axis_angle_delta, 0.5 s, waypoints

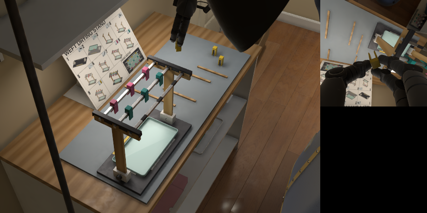R 711 -286 387, 13 23 -96, -21 96 20, 4, tips 0 -15 176, 15 18 178, -15 5 176. Base. Camera 248 908 1318, 29 -64 -71, -91 -41 0

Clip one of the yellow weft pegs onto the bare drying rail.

position: -3.6 13.5 1.3; rotation: 0.03 0.05 1.00 33.2; gripper: 0.0; thumb: 0.0 0.9 -0.3; index: 0.0 -1.2 -0.4; middle: 0.0 -0.2 -0.1
base: 0.0 0.0 0.0
